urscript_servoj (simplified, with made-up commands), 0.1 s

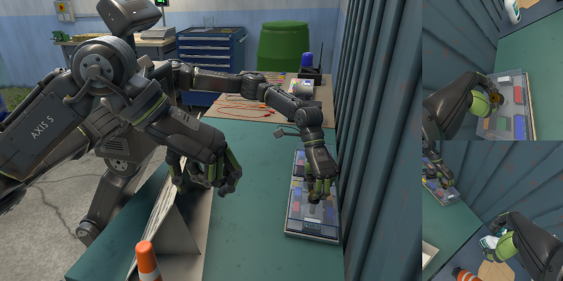R joints 131 83 -91 101 100 -91 6, 403 -419 382, 0 0 -100, 97 26 0, 46, tips 15 16 124, 24 77 126, 6 77 125, -10 40 66, -21 39 59. L joints 81 16 -86 66 90 -51 -14, 594 -20 97, 1 0 -100, -49 87 -1, 19, tips 16 -30 124, 24 -63 125, 6 -64 125, -10 -43 56, -22 -42 51. Torso joints 464. Base. Camera 543 -759 660, -30 83 -48, 95 31 -5
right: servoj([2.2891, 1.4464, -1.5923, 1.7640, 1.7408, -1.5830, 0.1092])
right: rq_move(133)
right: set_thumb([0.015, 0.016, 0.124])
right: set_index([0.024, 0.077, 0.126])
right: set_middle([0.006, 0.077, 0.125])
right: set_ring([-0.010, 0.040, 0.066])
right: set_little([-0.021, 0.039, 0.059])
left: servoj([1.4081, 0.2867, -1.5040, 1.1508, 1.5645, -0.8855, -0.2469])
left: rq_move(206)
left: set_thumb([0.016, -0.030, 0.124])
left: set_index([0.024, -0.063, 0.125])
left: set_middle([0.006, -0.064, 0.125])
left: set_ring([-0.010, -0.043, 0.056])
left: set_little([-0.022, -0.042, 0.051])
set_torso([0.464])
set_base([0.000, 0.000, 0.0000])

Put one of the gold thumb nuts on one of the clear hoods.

right: servoj([2.2889, 1.4468, -1.5926, 1.7633, 1.7408, -1.5826, 0.1082])
right: set_little([-0.021, 0.039, 0.060])
left: servoj([1.3730, 0.1971, -1.3854, 0.9185, 1.7743, -1.0624, -0.7823])
left: rq_move(244)
left: set_thumb([0.016, -0.049, 0.118])
left: set_index([0.023, -0.056, 0.123])
left: set_middle([0.006, -0.055, 0.121])
left: set_ring([-0.010, -0.044, 0.055])
left: set_little([-0.021, -0.041, 0.052])
set_base([0.000, 0.000, -0.0001])
